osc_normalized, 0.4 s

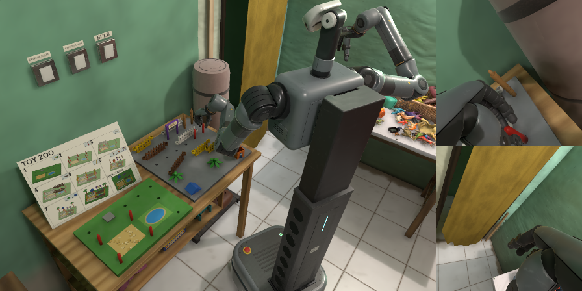R 360 -451 485, 0 -1 -100, 92 -39 0, 96, tips 17 -13 122, 29 106 123, 6 107 125, -18 107 121. L 634 158 71, 0 0 -100, -92 -40 0, 16, tips 17 -31 123, 25 -63 125, 6 -63 125, -13 -40 67. Base. Camera -659 782 1107, 67 -38 -64, -47 -88 3

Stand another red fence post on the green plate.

[0.000, 0.000, 0.000, 0.000, 0.000, 0.000, -1.00, 0.000, 0.000, 0.000, 0.000, 0.000, 0.000, 0.000, 0.000, 0.000, 0.000, 0.000, 0.000, 0.000, 0.000, 0.000, 0.000, 0.000, 0.000, 0.92, 0.001, -0.019, 0.000, -0.003, 0.031, 0.000, 0.000, 0.040, -0.002, 0.000, 0.000, 0.000, 0.000, 0.000, 0.000]
